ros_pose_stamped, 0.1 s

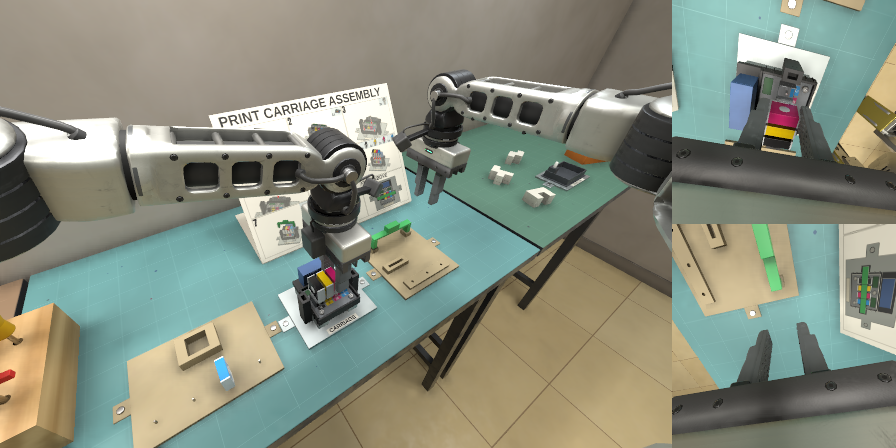R 546 -366 101, -1 0 -100, 96 27 -1, 30. L 407 -114 82, 0 0 -100, -96 -27 0, 33. Base. Camera 121 -26 448, 73 -23 -65, -30 -95 0
right_pose: {position: {x: 0.5459, y: -0.3660, z: 0.1012}, orientation: {x: -0.605, y: -0.796, z: 0.003, w: 0.003}}
right_gripper: {position: 0.0297}
left_pose: {position: {x: 0.4068, y: -0.1136, z: 0.0824}, orientation: {x: 0.796, y: -0.605, z: 0.000, w: 0.001}}
left_gripper: {position: 0.0328}
base: {forward: 0.0000, left: 0.0000, turn_left: 0.000}

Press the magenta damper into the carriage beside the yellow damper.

right_pose: {position: {x: 0.5459, y: -0.3660, z: 0.1010}, orientation: {x: -0.605, y: -0.796, z: 0.003, w: 0.003}}
left_pose: {position: {x: 0.4069, y: -0.1136, z: 0.0824}, orientation: {x: 0.796, y: -0.605, z: -0.001, w: 0.001}}
left_gripper: {position: 0.0438}
base: {forward: 0.0000, left: -0.0001, turn_left: 0.000}
